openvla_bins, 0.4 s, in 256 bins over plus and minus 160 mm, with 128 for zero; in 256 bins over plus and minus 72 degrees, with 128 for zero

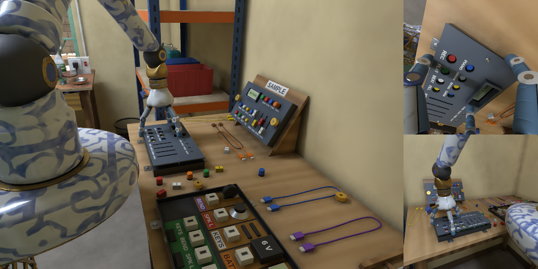R -133 -18 917, 6 93 37, 94 -18 29, 138, tips 0 -79 147, 67 36 147, -67 37 146. Base. Camera 426, 1 -90 -43

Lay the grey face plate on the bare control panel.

128 135 132 128 128 128 222 128 128 128 128 128 128 128 128 128 128 128 128
